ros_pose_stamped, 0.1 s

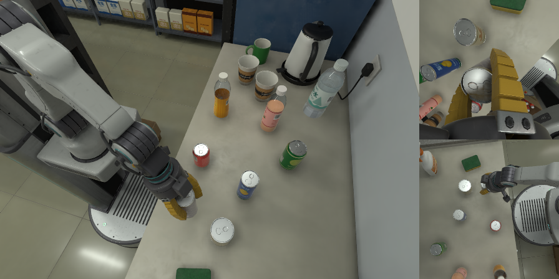R 490 -131 146, 35 -11 -93, -70 -70 -18, 53. Camera 598 -266 724, -15 50 -85, 96 28 -1
pose: {position: {x: 0.4898, y: -0.1309, z: 0.1461}, orientation: {x: -0.902, y: 0.389, z: -0.183, w: 0.020}}
gripper: {position: 0.0534}

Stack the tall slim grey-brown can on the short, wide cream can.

pose: {position: {x: 0.5194, y: -0.1411, z: 0.1843}, orientation: {x: -0.904, y: 0.385, z: -0.183, w: 0.021}}
gripper: {position: 0.0437}
